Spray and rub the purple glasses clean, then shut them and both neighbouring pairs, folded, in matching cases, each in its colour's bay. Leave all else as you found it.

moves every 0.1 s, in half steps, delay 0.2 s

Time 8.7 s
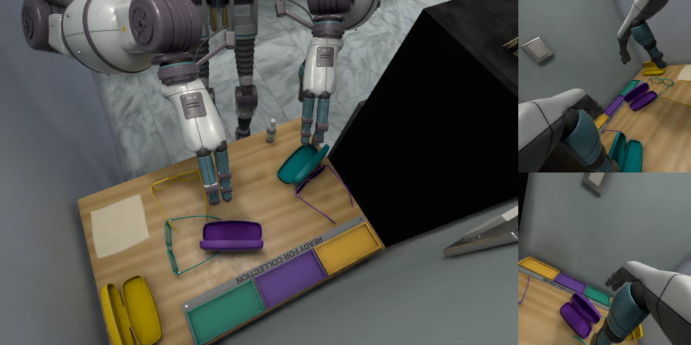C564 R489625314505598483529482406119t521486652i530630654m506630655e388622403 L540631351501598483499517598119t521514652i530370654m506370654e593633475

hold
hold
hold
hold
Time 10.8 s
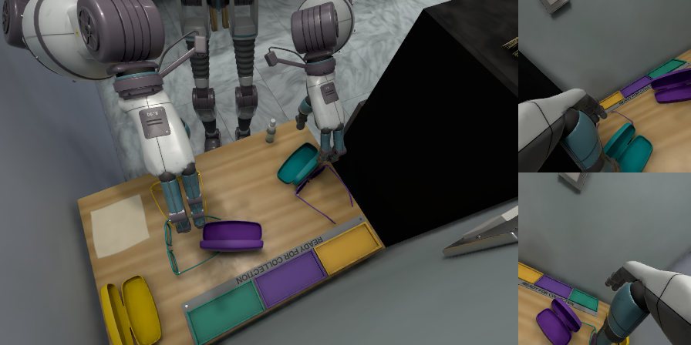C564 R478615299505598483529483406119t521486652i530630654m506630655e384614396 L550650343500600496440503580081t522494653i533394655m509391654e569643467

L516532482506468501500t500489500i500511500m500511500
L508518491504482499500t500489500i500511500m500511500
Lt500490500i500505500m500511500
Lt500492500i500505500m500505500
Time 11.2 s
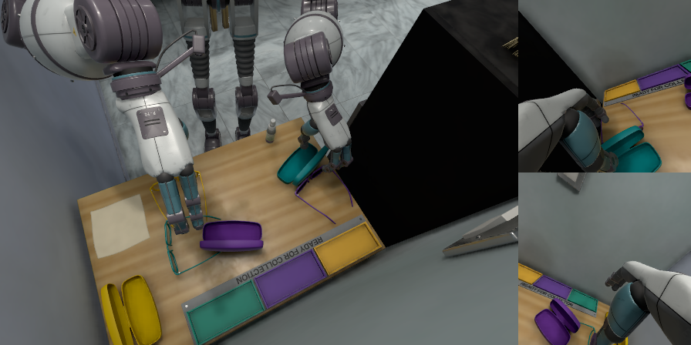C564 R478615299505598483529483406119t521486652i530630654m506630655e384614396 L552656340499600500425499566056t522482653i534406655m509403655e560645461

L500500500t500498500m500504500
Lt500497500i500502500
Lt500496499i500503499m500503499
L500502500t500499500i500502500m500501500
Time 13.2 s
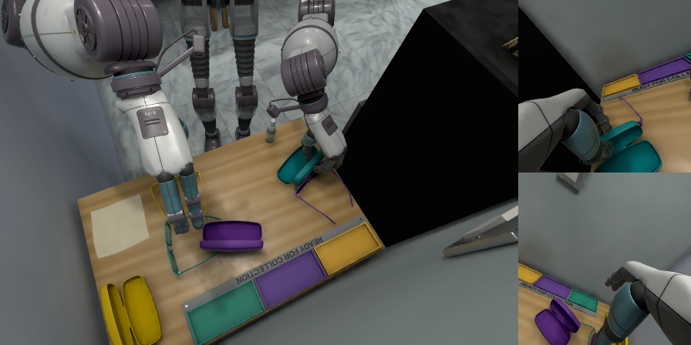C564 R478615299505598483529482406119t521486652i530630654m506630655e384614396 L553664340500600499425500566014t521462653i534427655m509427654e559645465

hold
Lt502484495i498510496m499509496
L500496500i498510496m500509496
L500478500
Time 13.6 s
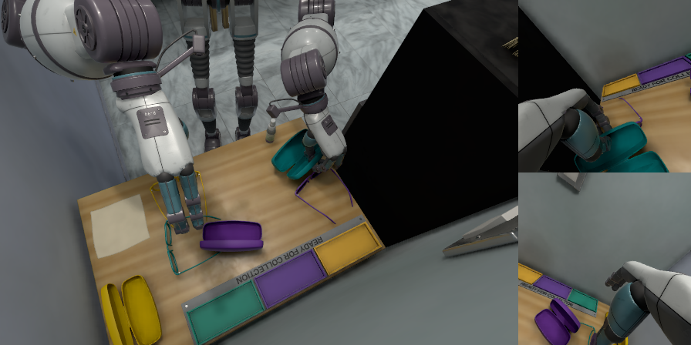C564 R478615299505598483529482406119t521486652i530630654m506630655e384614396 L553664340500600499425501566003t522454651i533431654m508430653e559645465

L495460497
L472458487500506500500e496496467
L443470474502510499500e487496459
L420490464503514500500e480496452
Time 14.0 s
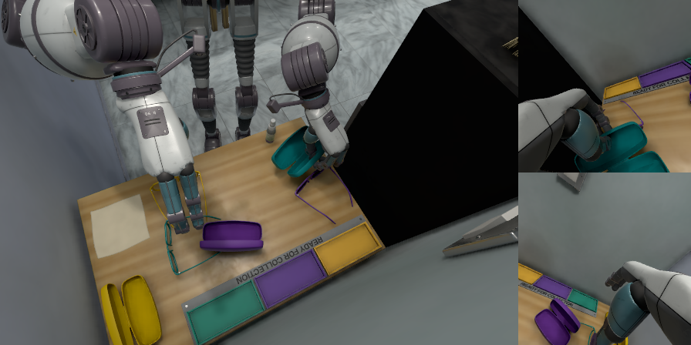C564 R478615299505598483529482406119t521486652i530630654m506630655e384614396 L549657338500600499427501568003t522454651i533431654m509430653e559645462

L408500456501516502500e499488444
L402510455500518500500e497488446
L404508454500520500500e499484442
L404508457500518503500e498482440
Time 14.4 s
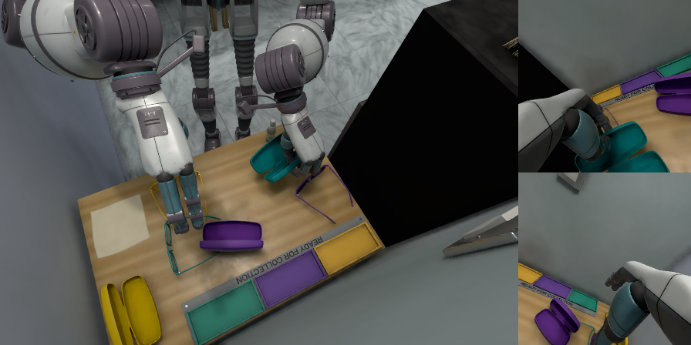C564 R478615299505598483529483406119t521486652i530630654m506630655e384614396 L532657330501600500434501575003t522454651i533431654m509430653e557643450

L411508459500516503500e504478441
L431518471500512503500e511480453
L458522480500508500500e507488474
L484526493501504502500e502498496
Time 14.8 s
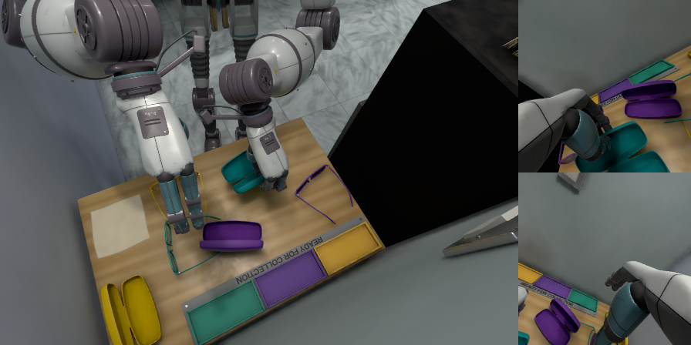C564 R478615299505598483529482406119t521486652i530630654m506630655e384614396 L514659322501600500443501582003t522454651i533431654m509430653e557639438

L495520497500502503500
L501512502
L501506502
hold
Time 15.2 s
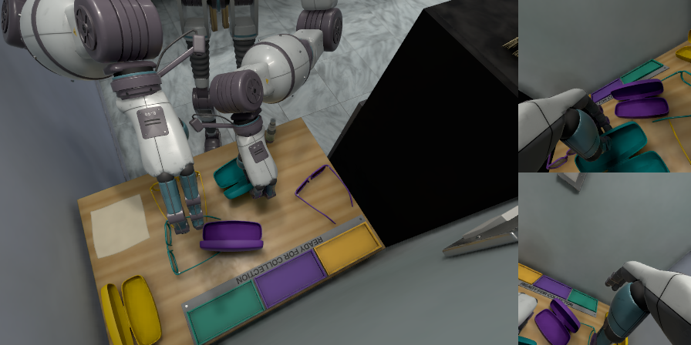C564 R478615299505598483529482406119t521486652i530630654m506630655e384614396 L511664321500600500445500583003t522454651i533431654m509430653e557639438

hold
hold
Lt500493498i499505498m499504498
L500498500t499500500i500501500m500501500
Lt500501500i500499500m500499500
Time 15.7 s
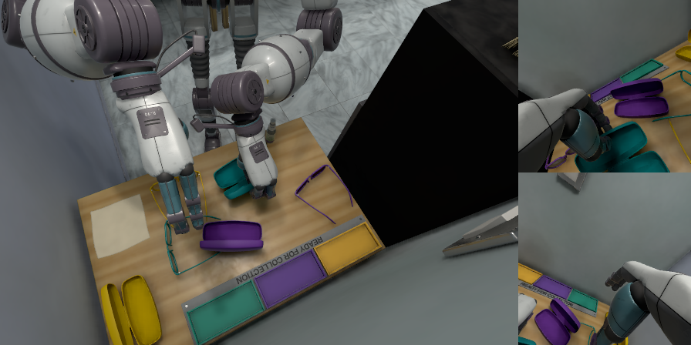C564 R478615299505598483529482406119t521486652i530630654m506630655e384614396 L511664321500600500445500583004t522454651i533430654m509430653e557639438

hold
Lt500500499i500499500m500499500
Li500499500m500499500
Lt500503500i500495500m500495500
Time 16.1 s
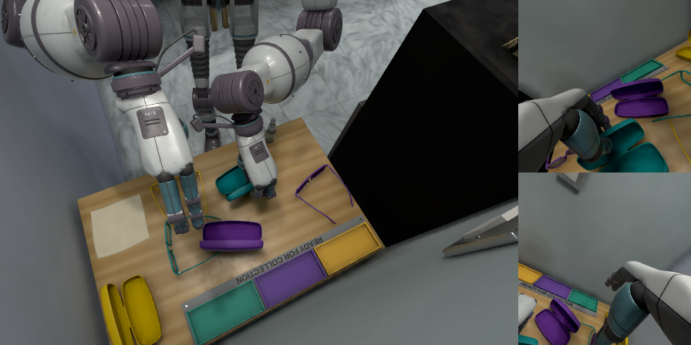C564 R478615299505598483529482406119t521486652i530630654m506630655e384614396 L511664321500600500445500583009t521458652i533428654m509428653e557639438

L500496500t500510501i500487500m500488500
L500484500t500516501i500485500m500485500
L500470500t500515501i500488500m500488501
L500462500t500507501m500494501
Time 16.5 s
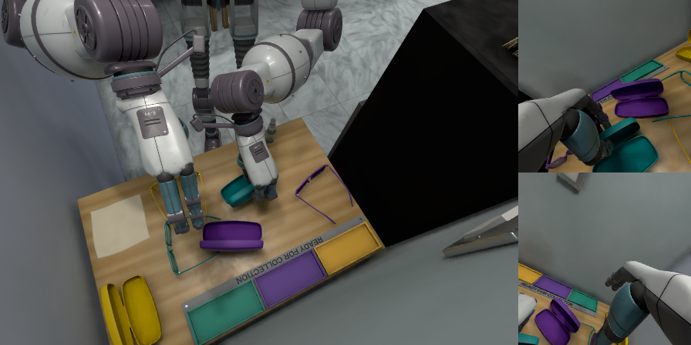C564 R478615299505598483529482406119t521486652i530630654m506630655e384614396 L511663321500600500445500583030t521467652i533416654m509416653e557638437

L500460500t500501501
L500474500t500498500
hold
Li500501500
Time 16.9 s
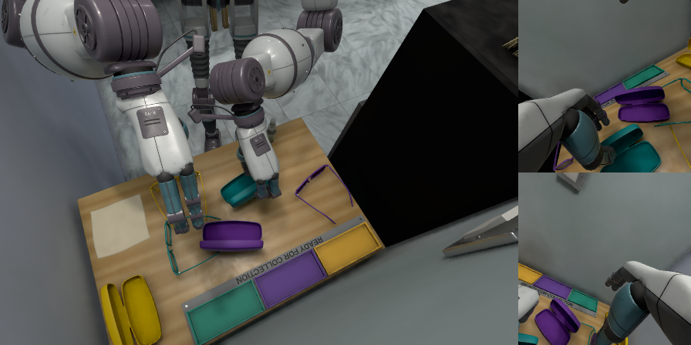C564 R478615299505598483529482406119t521486652i530630654m506630655e384614396 L511655321500600500445500583043t521474653i534410654m509411654e557638435

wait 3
Ri502500500m501500500
Ri503500500m502500500
Ri503500500m503500500
hold
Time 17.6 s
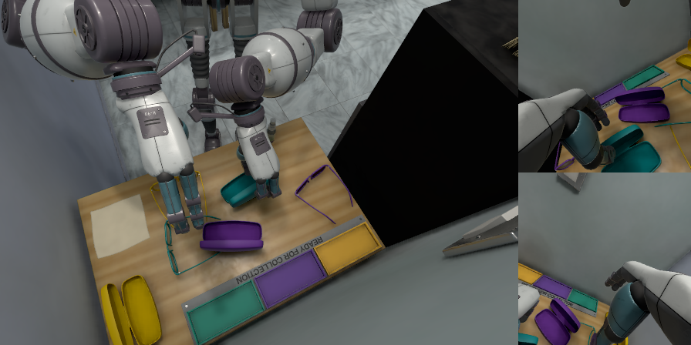C564 R478615299505598483529482406119t521486652i532629654m507630655e384614396 L511655321500600500445500583042t521473653i534411654m509411654e557638435

hold
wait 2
R514512520501498502500t500501500i500496501m500498500 L515498519492494506500t500503500i500497500m500498500
R528524544503494500500t500505501i500492501m500495500 L534498542484488513500t500504500i500496500m500496500e535518569
R548538572504490502500t500508501i500490500m500492500 L556498570475482520500
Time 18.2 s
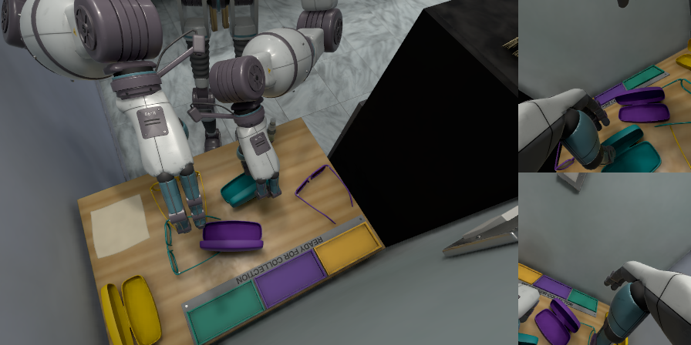C564 R478615300505599483529483406119t521487652i533628654m509630654e384615396 L512655322498600498443501582043t521474653i534410654m509410654e558638437

R557542587505486503500t500509501i500490500m500490500 L573492585467478526500
R563548593505486503500t500510500i500491500m500489500 L578496594464476529500
R561550592505486503500t500510500i500490500m500489500e513526526 L575498593463474530500
R558552592508484504500t500510500i500490500m500490500 L573498590463474530500e541492678
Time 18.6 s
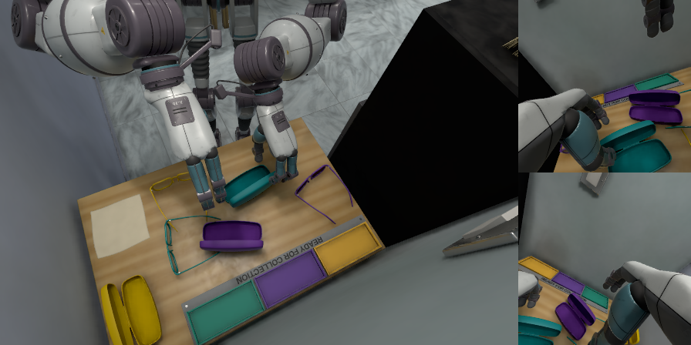C564 R488623315504599487537486408101t522496653i533616655m509620654e387621402 L524654335485597479433506574049t521477653i534407654m509407654e568643467

R556550588508484504500t500510500i500490500m500490500 L572498589464474529500e547474670
R556548586507486502500t500511500i501490500m500490500 L572498586466474528500e529466667
R558546584507486502500t500511500i501489500m500489500 L569500586466474528500e501464666
R557550587507486502500t500510500i500489500m500489500 L570502587466474528500
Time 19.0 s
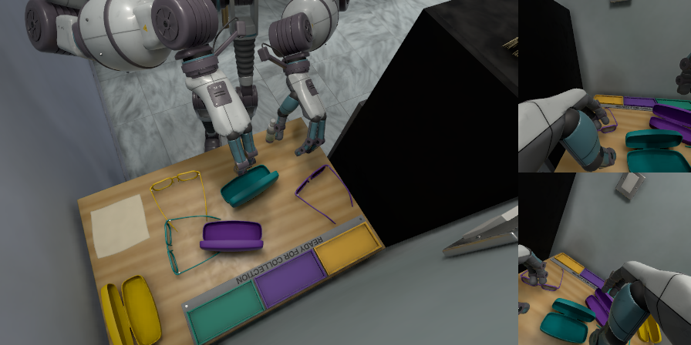C564 R502635337503600492548491413071t522511653i533601655m509604654e390626408 L540652355471580448418507556049t521477653i534407654m509407654e577639503

R557550590507486502500t500510500i500495500m500489500 L570502587464474529500
R560550593507486502500t500509500i500495500m500495500 L562500576469478525500
R560550590507486505500t500502500m500495500 L545502559478482518500e438472599
R553544578505488503500t500503500i500497500 L529502533486488508500e459484554
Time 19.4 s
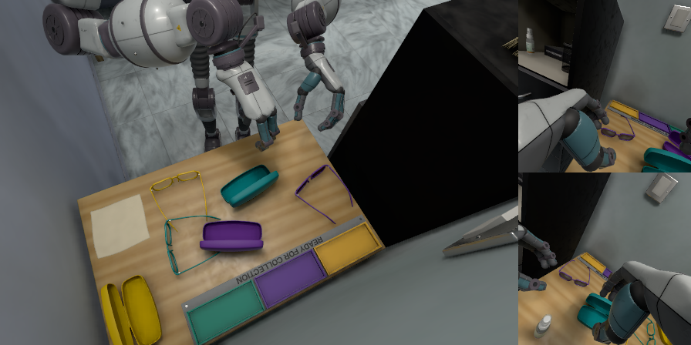C564 R514645356502600497557496418047t522524653i534591655m509592654e396632414 L554651372468559426409501540049t521477653i534407654m509407654e569630535

R538534557504490502500t500500499m500499500 Le482494522
R522520534t500508499i499495499m500497499 L503502500498498501500
R509508511t500501500i500499500m500499500
Rt500502500i500499500m500498500
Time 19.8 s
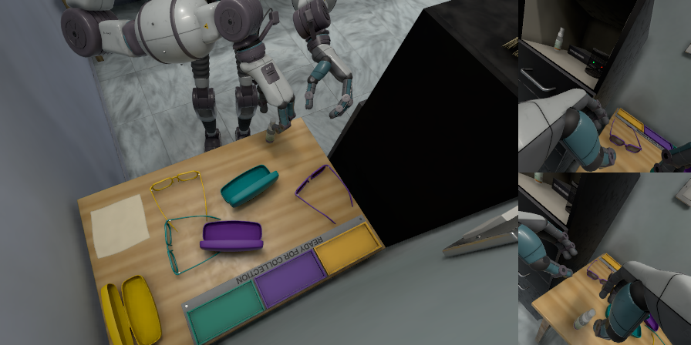C564 R522652369500600499562499422042t522526653i534588655m509589654e401635419 L558651376470553421407500536049t521477653i534407654m509407654e565628542

R500500500t500499500i500502500m500501500
Rt500499500
hold
hold
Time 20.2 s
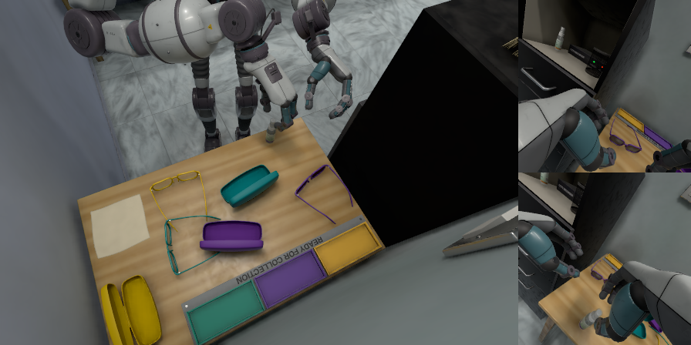C564 R523653370500600500563500422040t522528653i533588654m509589654e401636419 L558651376470553421407500536049t521477653i534407654m509407654e564628542

R501510502t500503500i500497500m500496500
R503524503501498502500t500504500i500496500
R503532503m500496500
R501532502t500503500i500496500m500496500
R500524500m500496500
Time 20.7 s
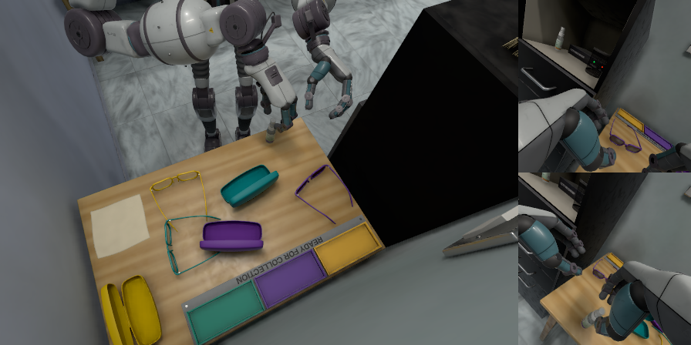C564 R523658370499600500563501423032t522531653i533584654m509584654e401636420 L558651376470553421407500536049t521477653i534407654m509407654e564628542

Rt500503500i500496500m500496500
Ri500496500m500496500
Rt499503500i500496500m500496500
Rt499503500i500496500m500496500
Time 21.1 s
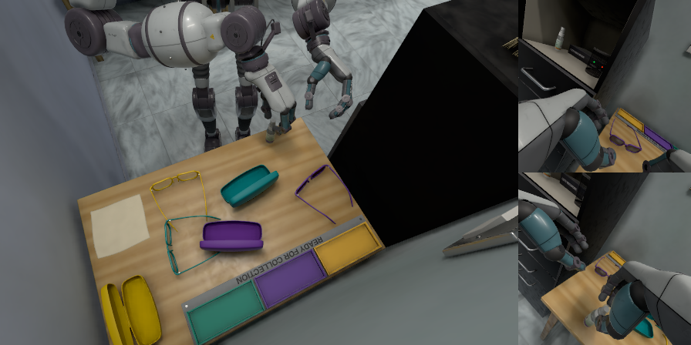C564 R523660370500600500563500423024t522534653i533579654m509579654e401636421 L558651376470553421407500536049t521477653i534407654m509407654e564628542

Rt500503500i500496500m500496500
Rt500503500i500496500m500496500
Rt500503500i500496500m500496500
Rt500503500i500496500m500496500
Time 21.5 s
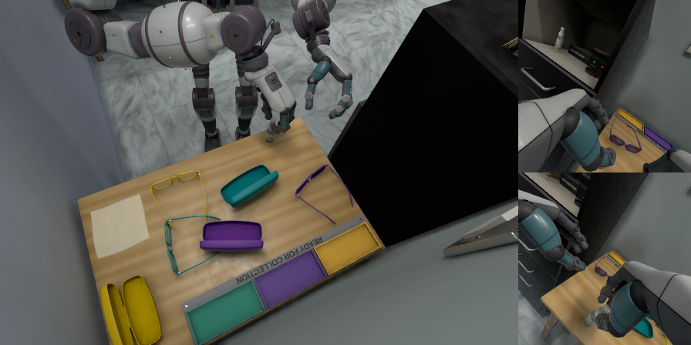C564 R523660370500600500563500423015t521538653i533574654m509574654e401636421 L558651376470553421407500536049t521477653i534407654m509407654e564628542

Rt500503500i500496500m500496500
Rt500499500i500496500m500501500
Ri500496500
Ri500495500
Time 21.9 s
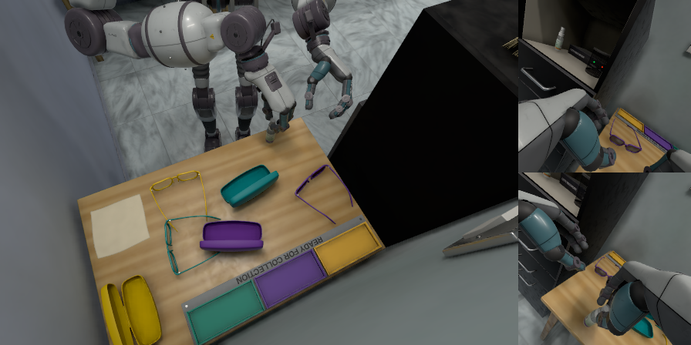C564 R523660370500600500563500423011t522539653i533570655m509572655e401636421 L558651376470553421407500536049t521477653i534407654m509407654e564628542

Rt500502500i500500499m500499500
Rt501508499i499499499m500496499
Rt501509498i499499499
Ri499497499m500496498
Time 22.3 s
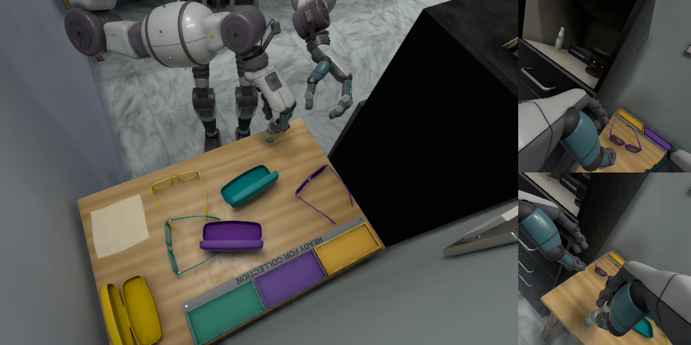C564 R523660370500600500563501423009t522540653i533568654m509572655e401636421 L558651376470553421407500536049t521477653i534407654m509407654e564628542

Rt500508498i499495499m500495498
R500494500500496500500t500510497i499494498m500494497 L486508501
R500484500500490500500i499495498 L467520504
R497484500500478500500t501512497i499494498m499492497 L441536506
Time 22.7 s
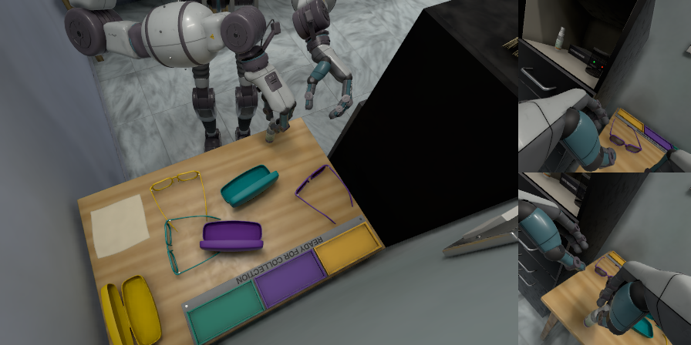C564 R524659370499600500564501423008t522541653i533567654m509572654e400636421 L557652376470553421407500536049t521477653i534407654m509407654e563628542

R497490500500464500500 L419548508e421514510
R499496498502454499500t501514496i499494498 L408556510e440510505
R499500498502452499500t501515495i499493497m500492496 L408556510500502500500e469506499
R502500499502456499500t501516495m500491496 L424548510e495504494
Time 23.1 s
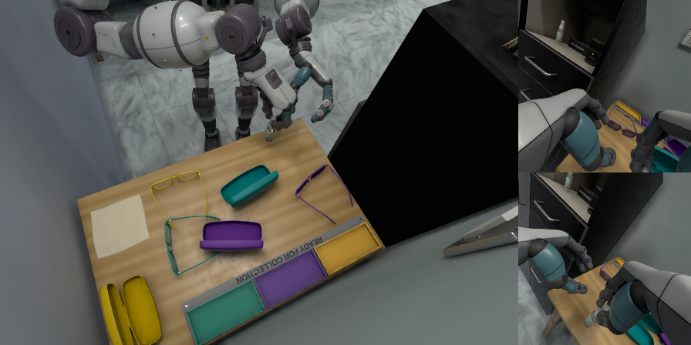C564 R523657370499600500583501444007t522541653i533566654m508571654e395632414 L539663378470553421406500535049t521477653i534407654m509407654e549631544

R502504499502464499500 L444536510e512504490
R502510499502476499500e486480476 L468522505e517502492
R500516500e490490490 L487508500
R500512500
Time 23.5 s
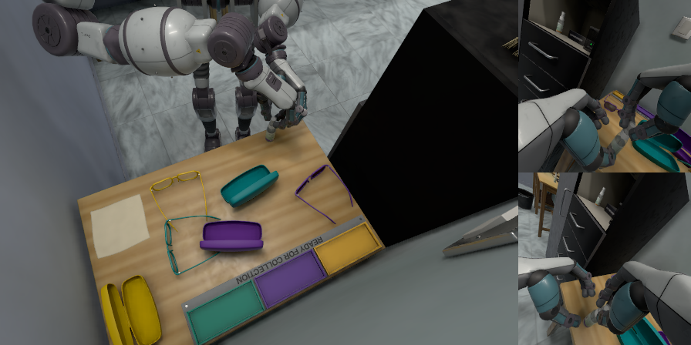C564 R523659370499600500593500464006t522542653i534565654m509571654e391626407 L529669379470553421407500536049t521477653i534407654m509407654e548632542

R500508503
hold
hold
L498508488t500499500m500501500
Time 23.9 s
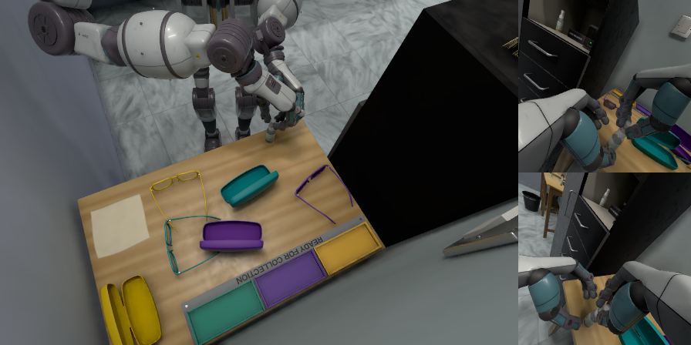C564 R523660370500600500593500464006t522542653i534565654m509571654e390625406 L529669379469553421407500536049t521477653i534407654m509407654e548632542

L494514477t500495500i500503500m500504500
L490514472i500504500m500505500e492518468
L489512470t500496500i500504500m500505500e514516466
L490510472t500496500i500504500m500505500e525516461
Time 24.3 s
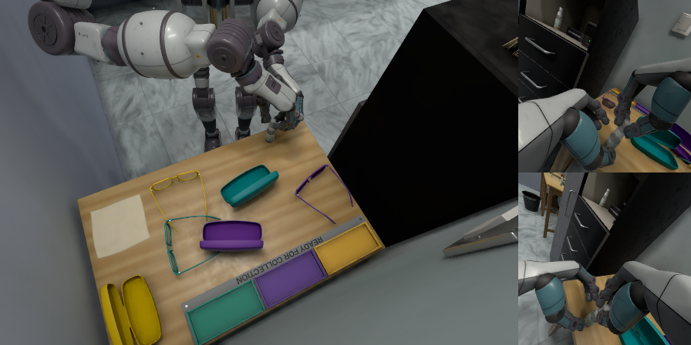C564 R523660370500600500593500464006t522542653i534565654m509571654e390625406 L527672375469553421407500536043t521473653i534410654m509410654e547635538

L493504475i500504500m500505500e524512466
L496506488502500499500t500497500i500504500m500505500e513506482
L499498493t500497500i500504500m500505500e504504489
Lt500496500i500504500m500505500e503500500
